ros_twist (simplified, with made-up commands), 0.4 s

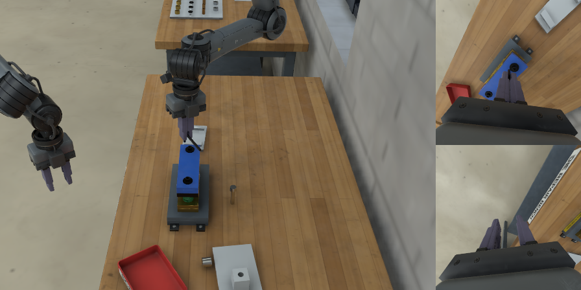R 360 -281 144, 0 0 -100, -45 89 0, 36. L 254 50 185, 4 -3 -100, -35 94 -4, 5. Base. Camera 1294 -39 963, -78 13 -62, 15 99 2

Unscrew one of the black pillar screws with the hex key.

right_twist: {linear: {x: 0.000, y: 0.000, z: 0.000}, angular: {x: 0.00, y: 0.00, z: 0.00}}
right_gripper: {position: 0.036}
left_twist: {linear: {x: -0.005, y: 0.030, z: -0.042}, angular: {x: 0.03, y: 0.08, z: 0.03}}
left_gripper: {position: 0.000}
cmd_vel: {linear: {x: 0.000, y: 0.000}, angular: {z: 0.000}}
